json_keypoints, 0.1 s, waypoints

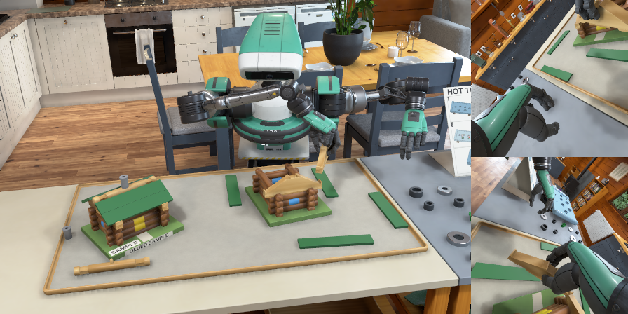R 465 172 968, 1 1 -100, 19 98 1, 14, tips 15 33 124, 23 63 125, 6 62 125, -10 41 57, -22 41 52. L 382 439 923, -1 0 -100, -98 20 1, 32, tips 15 -23 124, 24 -70 125, 7 -70 125, -10 -40 66, -21 -39 59. Base. Camera 1920 70 1627, -90 -11 -42, -10 99 -4
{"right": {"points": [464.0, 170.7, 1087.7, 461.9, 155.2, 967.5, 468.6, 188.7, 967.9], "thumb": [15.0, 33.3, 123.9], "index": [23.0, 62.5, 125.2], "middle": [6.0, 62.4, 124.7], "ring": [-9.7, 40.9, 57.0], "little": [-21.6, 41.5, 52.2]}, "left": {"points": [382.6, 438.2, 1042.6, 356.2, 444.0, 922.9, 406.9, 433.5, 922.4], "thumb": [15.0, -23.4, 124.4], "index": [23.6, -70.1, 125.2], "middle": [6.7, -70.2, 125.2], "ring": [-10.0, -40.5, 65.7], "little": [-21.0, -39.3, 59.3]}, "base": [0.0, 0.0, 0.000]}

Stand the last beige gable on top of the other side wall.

{"right": {"points": [474.2, 100.6, 1105.7, 468.9, 92.4, 985.7, 481.4, 108.5, 985.8], "thumb": [17.2, 50.2, 118.4], "index": [21.9, 53.6, 122.4], "middle": [5.6, 53.9, 121.2], "ring": [-10.6, 42.5, 55.6], "little": [-21.5, 41.4, 50.4]}, "left": {"points": [382.3, 437.9, 1043.9, 355.8, 443.5, 924.1, 406.7, 433.4, 923.6], "thumb": [14.7, -23.3, 124.5], "ring": [-10.0, -40.5, 65.8], "little": [-20.7, -39.4, 59.1]}, "base": [-0.1, 0.3, 0.000]}
